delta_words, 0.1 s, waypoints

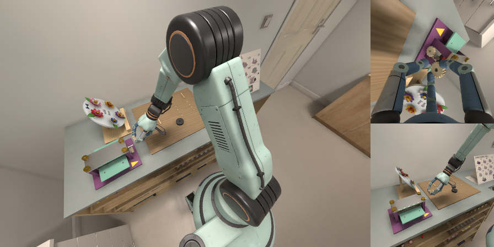R -240 573 305, -55 76 -35, -63 -66 -41, 30, tips 0 -17 147, 16 17 146, -26 11 151. Base. Camera 690, 0 82 57, 100 0 0

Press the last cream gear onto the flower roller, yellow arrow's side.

R left 4 down 45 near 2 tipnear 1 tipleft 1 close 15t500499500i480496491m519499495 B500500500
